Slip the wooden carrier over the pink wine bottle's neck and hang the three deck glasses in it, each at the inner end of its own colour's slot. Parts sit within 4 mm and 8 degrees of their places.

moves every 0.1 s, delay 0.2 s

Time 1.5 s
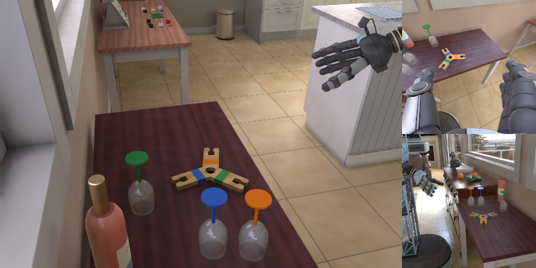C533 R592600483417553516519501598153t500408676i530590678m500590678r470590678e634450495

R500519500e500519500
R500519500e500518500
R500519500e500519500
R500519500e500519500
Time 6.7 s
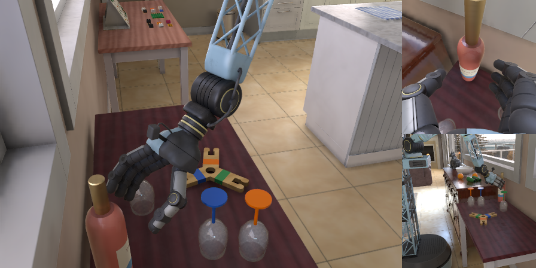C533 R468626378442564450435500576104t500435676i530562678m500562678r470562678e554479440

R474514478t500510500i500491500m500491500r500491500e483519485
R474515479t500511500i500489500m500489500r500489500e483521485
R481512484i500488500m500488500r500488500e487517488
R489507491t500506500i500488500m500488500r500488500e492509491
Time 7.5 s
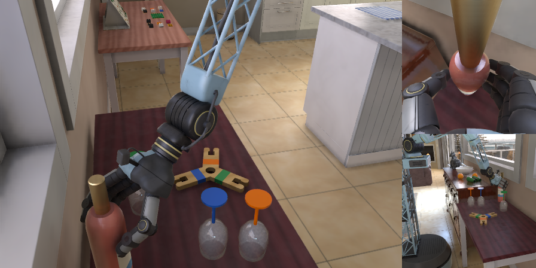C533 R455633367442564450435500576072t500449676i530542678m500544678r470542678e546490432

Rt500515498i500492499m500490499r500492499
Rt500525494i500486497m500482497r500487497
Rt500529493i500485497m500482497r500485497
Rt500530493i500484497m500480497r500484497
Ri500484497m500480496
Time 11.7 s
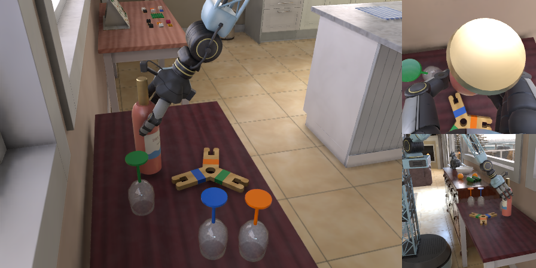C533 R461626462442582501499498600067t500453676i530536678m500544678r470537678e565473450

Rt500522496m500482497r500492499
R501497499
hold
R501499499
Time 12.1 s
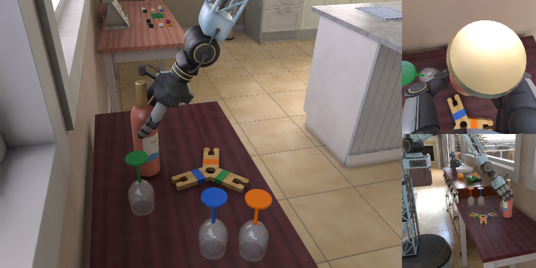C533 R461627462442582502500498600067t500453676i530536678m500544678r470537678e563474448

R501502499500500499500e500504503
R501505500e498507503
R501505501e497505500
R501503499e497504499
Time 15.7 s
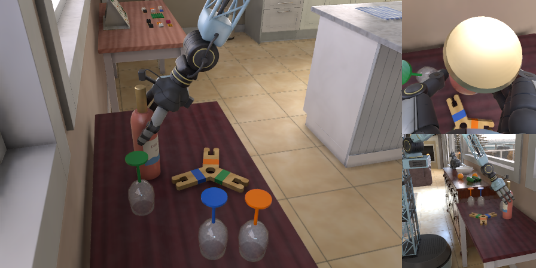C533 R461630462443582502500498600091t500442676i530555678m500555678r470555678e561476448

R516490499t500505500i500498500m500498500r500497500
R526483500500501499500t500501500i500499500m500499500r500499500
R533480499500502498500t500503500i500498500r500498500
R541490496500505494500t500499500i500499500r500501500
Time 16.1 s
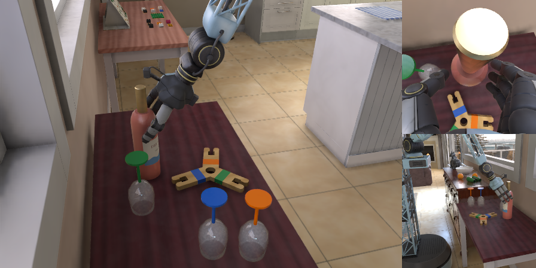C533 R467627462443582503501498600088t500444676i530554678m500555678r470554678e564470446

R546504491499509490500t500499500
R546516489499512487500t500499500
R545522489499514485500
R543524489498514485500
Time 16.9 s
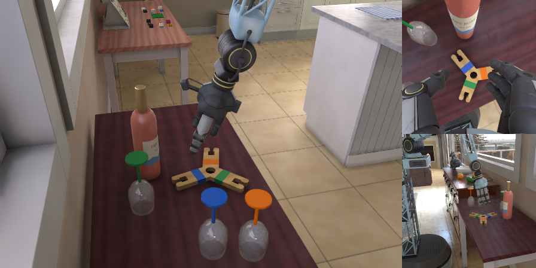C533 R505638455474596510532498595088t500444676i530554678m500555678r470554678e559463430

R536531490495513487500e500522526
R529531495495512488500e500525529
R520529496495509490500e499527526
R511524496496506493500e499524521
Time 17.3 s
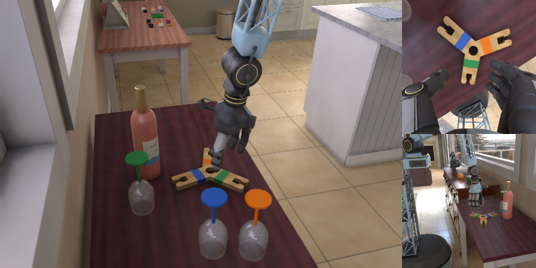C533 R519649451492599507548497588088t500444676i530554678m500555678r470554678e557468434

R504518498497504496500e500519517
R501510500e501511511
Re501504504
hold
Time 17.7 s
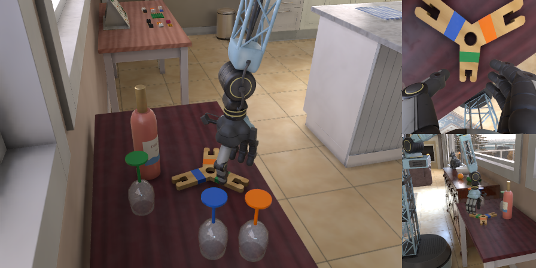C533 R524659450502600502555498584088t500444676i530554678m500555678r470554678e557479444

hold
R501507500500501500500t500502500i500498500m500499500r500498500
R501515500t500505500i500495500m500495500r500495500
R500518500t500509500i500492500m500492500r500491500
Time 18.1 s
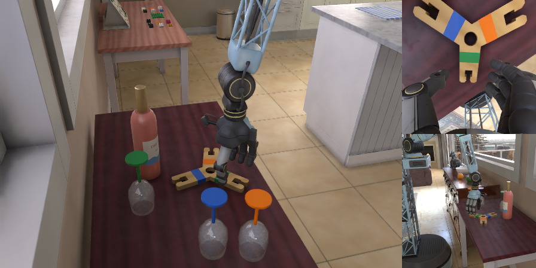C533 R524660450501600502555498583088t500444676i530554678m500555678r470554678e557480444

R499516500t500511500i500489500m500489500r500489500
R500511500t500512500i500488500m500489500r500488500
R500506500t500512500i500488500m500488500r500488500
R500503500t500512500i500488500m500488500r500488500
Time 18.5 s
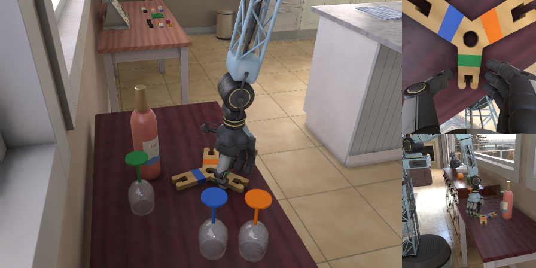C533 R524667449502600502556498583067t500454676i530543678m500544678r470543678e554486444

Rt500512500i500488500m500488500r500488500
Rt500512500i500494500m500488500r500489500
Rt500509497i500496498m500497498r500497499
Rt500521493i500491497m500492497r500492497
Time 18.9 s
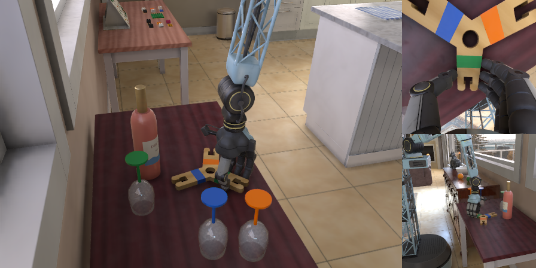C533 R524667450501600502556498583049t500462677i530533679m500533679r470533678e554487444

Rt500530488i500486495m500488495r500488495
R500498500t500528490m500486496r500486496
R499486501500501500500t500529490i500483496m500484496r500483496
R498473502500503500500i500482496m500483496
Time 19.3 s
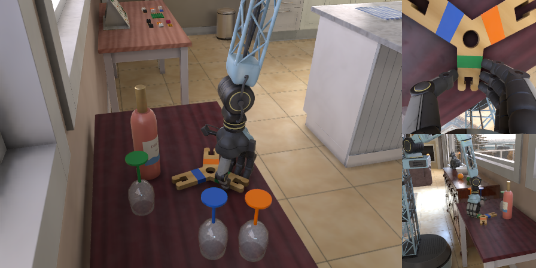C533 R524667450502600502555498583046t500465675i530534678m500534678r470534678e554487444

R496460506500507501500
R494452508500511500500e526464510
R492448511500514500500e530464512
R491448513500515500500e533468515
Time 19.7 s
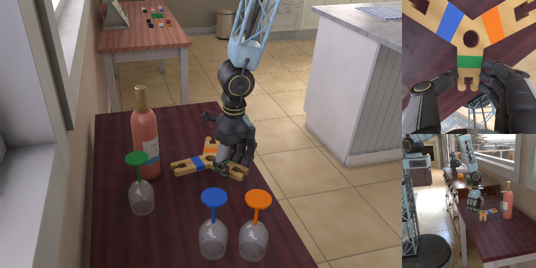C533 R522652452501600502563498577046t500465675i530534678m500534678r470534678e561474446

R489449513500515500500
R487450513500516500500e529474510
R484451511499516500500e527478509
R482452510499515500500e525482508
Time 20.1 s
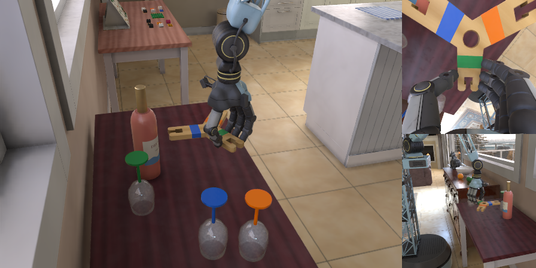C533 R518630457501600502580498560046t500465675i530534678m500534678r470534678e574461450

R476454505500514500500e518486505
R471457501500513500500e512491504
R465461497500512500500e504497501
R462464494500511500500e497500496
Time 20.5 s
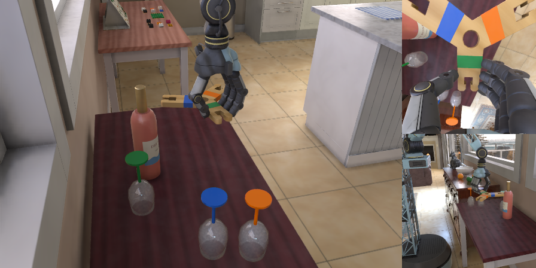C533 R510612460502600501590498544046t500465675i530534678m500534678r470534678e582455452

R459466490500510500500e494504498
R458468489500510500500e490506497
R458472489500510500500e485508492
R456475486500510500500e483513495
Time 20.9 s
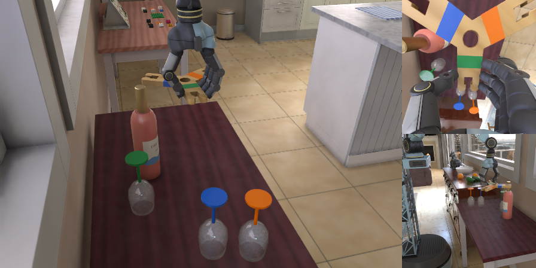C533 R493596457502600501596497529046t500465675i530534678m500534678r470534678e582454452

R455481481500509500500e479517493
R456488481501509501500e474517487
R460498480501508501500e473518484
R467505481500507501500e475518485
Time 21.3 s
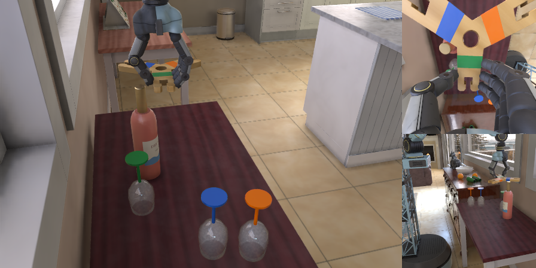C533 R472586449503600500599497512046t500465675i530534678m500534678r470534678e571462448

R477509486500505501500
R486508491501503500500
R494504496
R498501498500500501500
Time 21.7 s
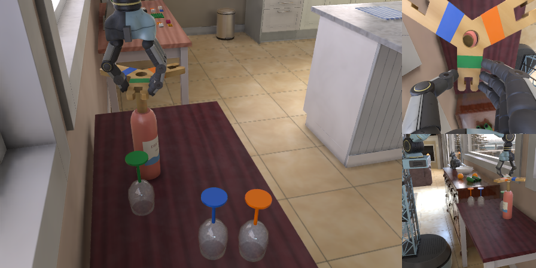C533 R461589443503600500600497504046t500465675i530534678m500534678r470534678e562469443

hold
R501499501
hold
hold
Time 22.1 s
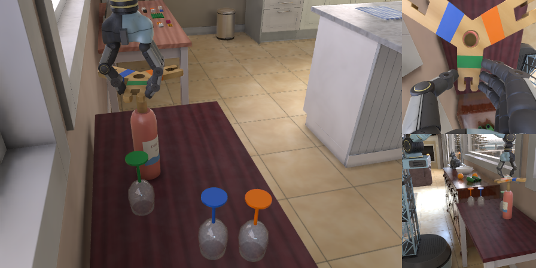C533 R460589443502600500600498504046t500465675i530534678m500534678r470534678e562469442

R500501499
R500503498
R500505498
R500507499
R501507500
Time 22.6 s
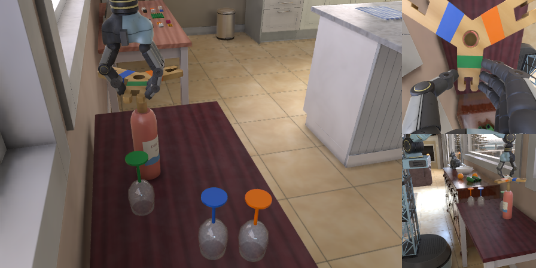C533 R460590442502600500600498504046t500465675i530534678m500534678r470534678e562470443

R500508500
R500511500
R500515500
R500521500
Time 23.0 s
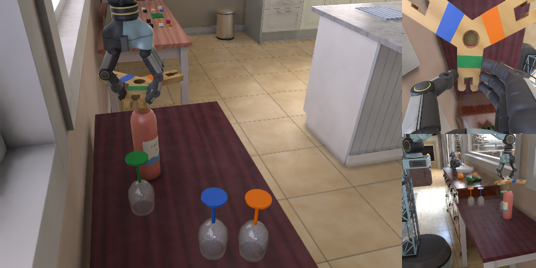C533 R460594442502600500600498504046t500465675i530534678m500534678r470534678e561472443

R500525500
R500526500
R500525500
R501518500
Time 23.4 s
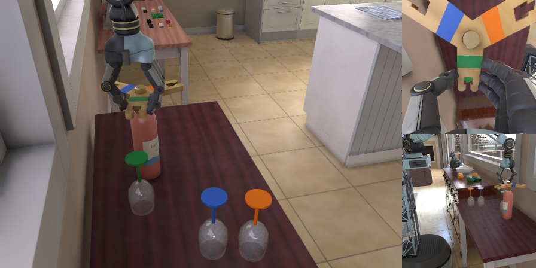C533 R460603442503600500600497504046t500465675i530534678m500534678r470534678e558478444

R501512499
R500506500
R500503500
hold
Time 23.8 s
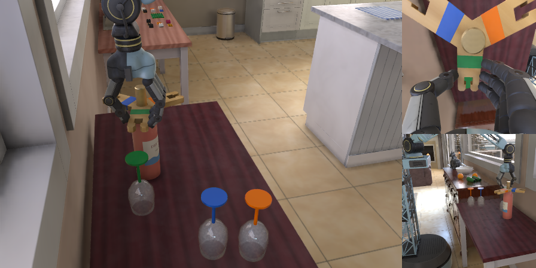C533 R460611442502600500600498504046t500465675i530534678m500534678r470534678e557481444

hold
Rt500521494i500486497m500488497r500487497
Rt500507498i500495499m500496499r500496499
Rt500499500i500501500m500501500r500501500
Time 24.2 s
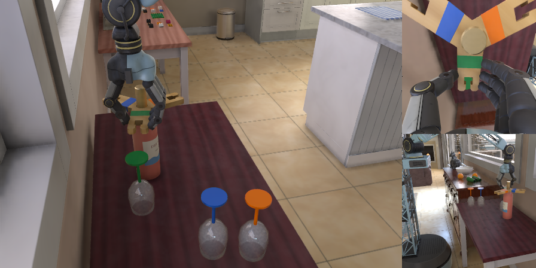C533 R460611442502600500600498504048t500463675i530534678m500534678r470534678e556481444

hold
Ri500501500m500501500r500501500
Rt500500499i500501500m500501500r500501500
Rt500498500i500503500m500503500r500503500
Rt500493500i500508500m500508500r500507500
Rt500490500i500509500m500509500r500509500
Rt500492500r500507500
Rt500496500i500503500m500503500
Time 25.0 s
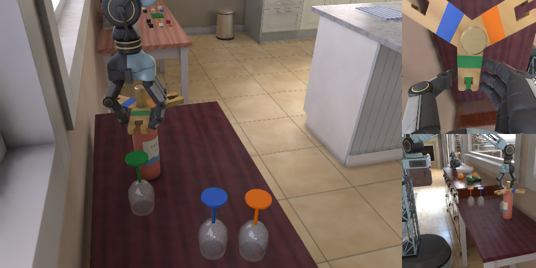C533 R460611442502600500600498504058t500459675i530540678m500540678r470539678e556481444

Rr500501500
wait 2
R500491499t500496500i500504500m500504500r500504500
R500482497501500500500t500493500i500507500m500507500r500507500
R500480487506499501500t500490500i500510500m500510500r500510500
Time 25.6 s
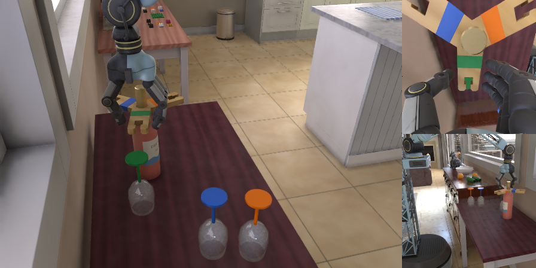C533 R460611442502600500600498504068t500454675i530544678m500544678r470544678e557480444

R500485475511497501500t500488500i500511500m500511500r500511500
R502495466516496501500t500490500i500509500m500509500r500509500
R505504464518496501500e485478443
R507511465519496502500r500503500
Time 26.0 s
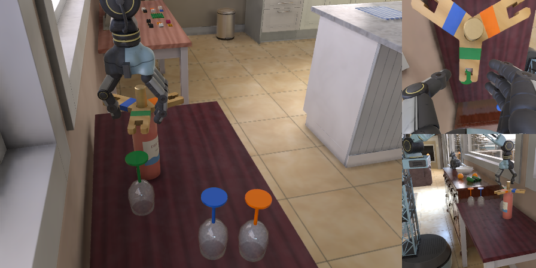C533 R460604436501599511600498507089t500443676i530555678m500555678r470555678e555471432

R507515466519496502500e483494445
R508521468519496502500e482505452
R507526471519497503500e480513449
R506532473519497504500
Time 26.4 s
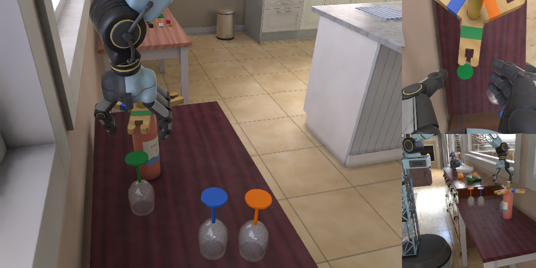C533 R463609421497593537599498512097t500439675i530559678m500559678r470559678e548468410

R505536474519496504500
R504540477519495504500
R504545480519495504500
R504550483518494504500
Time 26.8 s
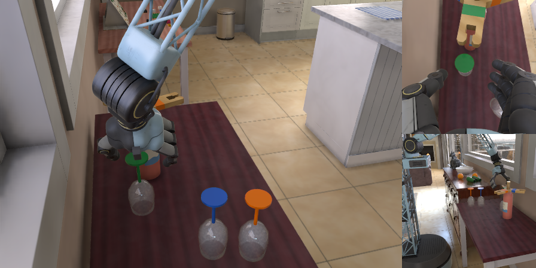C533 R465620412491581557599499516097t500439675i530559678m500559678r470559678e541475392

R504553486516493504500
R503548493512493504500
R501540500508494503500
R499528507505496502500
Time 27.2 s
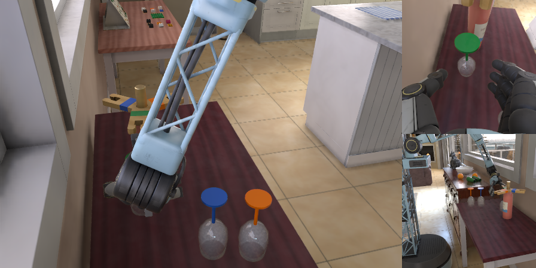C533 R466643404480562576597499525097t500439675i530559678m500559678r470559678e532501366

R498517509
R499507507
hold
R500500500
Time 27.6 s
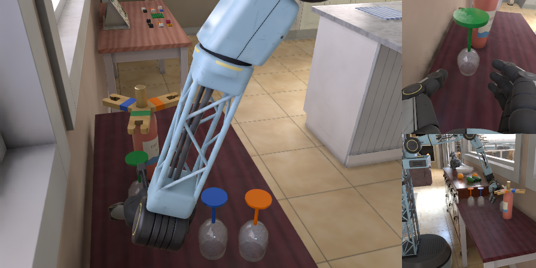C533 R465653407476557579596500530097t500439675i530559678m500559678r470559678e531509364

hold
R499501502t500504500i500499500m500499500r500498500
R495506511t500507500i500495500m500495500r500495500
R491513522t500510500i500492500m500492500r500491500
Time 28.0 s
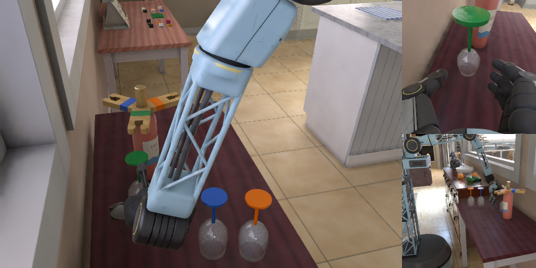C533 R465653407475557578595500530097t500439675i530559678m500559678r470559678e531510364

R490518529t500510500i500489500m500489500r500489500
R490517530t500508500i500489500m500488500r500488500
R493512522t500509500i500488500m500488500r500488500
R496506513t500510500i500488500m500488500r500488500
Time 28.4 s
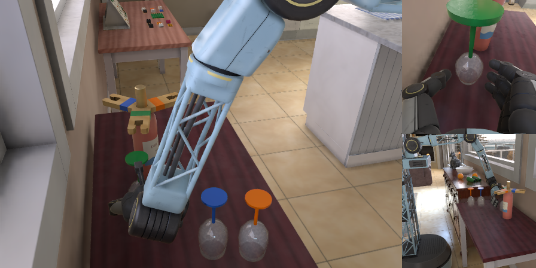C533 R461660418476557578596500529076t500449675i530548678m500548678r470548678e529517370

R498503506t500511500i500489500m500501500r500490500
Rt500502500i500501500m500499500r500501500
R500502502t500504499i500502499m500496499r500503499
Rt500506499i500500499m500492499r500501499
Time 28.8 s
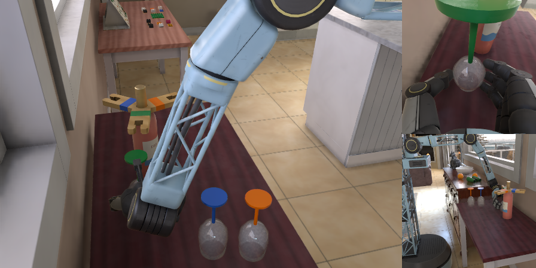C533 R459661422475557578595500530068t500454676i530539679m500545678r470538678e529519372

R500502500i500498499
Rt500508499i500496499m500490499r500496500
hold
Rt500508499i500496500
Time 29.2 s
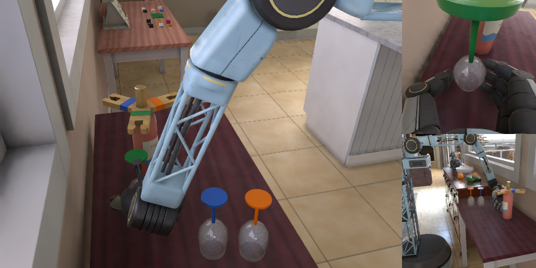C533 R459661423475557578595500530067t500455675i530540678m500545678r470540677e529519373

R501500499t500509499
R502496495
R502490489502500500500
R502478484504501500500
R504468483505502500500
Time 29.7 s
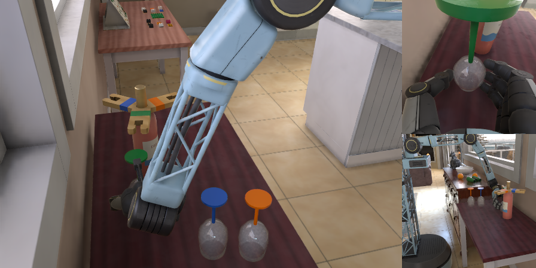C533 R460661422475557578595500530066t500455676i530539678m500544678r470538678e529518372

R503458492506502501500
R503454503506502500500
R502459514505502500500
R501469519504502500500
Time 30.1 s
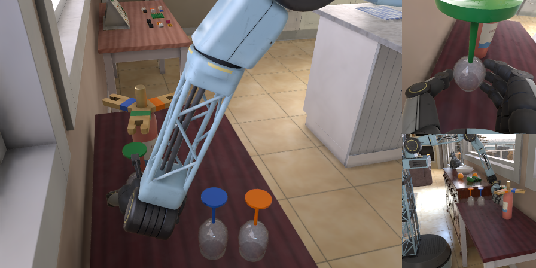C533 R461645416476550583596499528066t500455676i530539678m500544678r470538678e531507367

R501482519503502500500
R500492515
R500497509
R500499503501500500500
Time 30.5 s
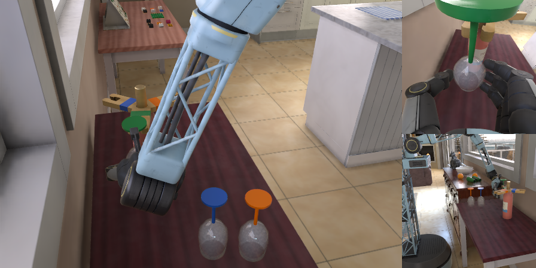C533 R462634424479547586597497526066t500455676i530539678m500544678r470538678e532501370

hold
hold
R499502505
R498504511
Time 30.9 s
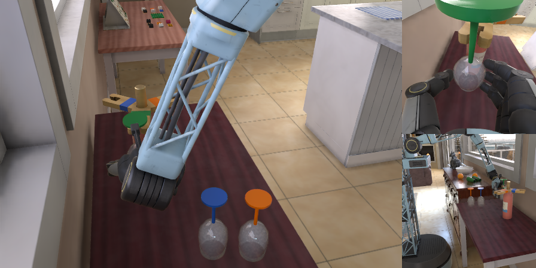C533 R462634425479546586597497526066t500455676i530539678m500544678r470538678e532501370

R498506517e498507503
R499506521e498506506
R499507522
R499509522
